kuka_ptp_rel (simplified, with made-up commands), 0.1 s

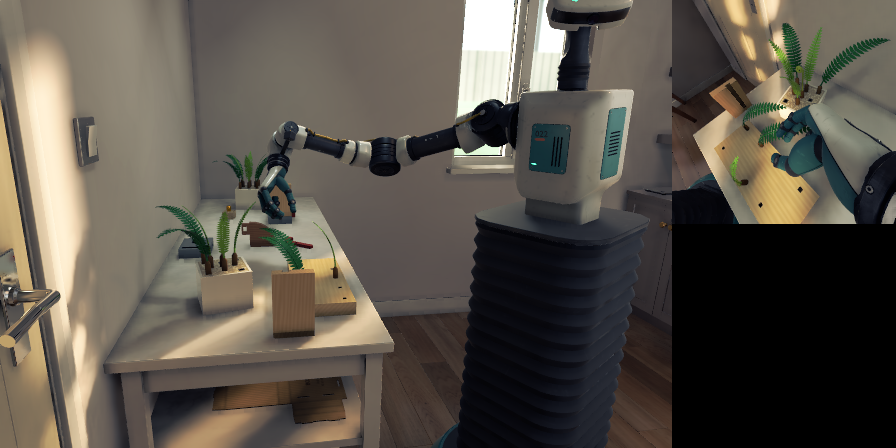R joints 30 65 67 96 -88 2, 444 -537 977, -16 63 -76, 97 -2 -22, 26, tips 15 26 125, 24 67 125, 6 67 125, -10 40 66, -22 39 59. Torso joints 330. Base. Camera 1123 493 1269, -62 -74 -26, -77 64 1

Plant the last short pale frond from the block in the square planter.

PTP_REL {A1 -2.02, A2 -0.03, A3 -0.96, A4 2.59, A5 -1.03, A6 -4.30}
GRIP(25.8)
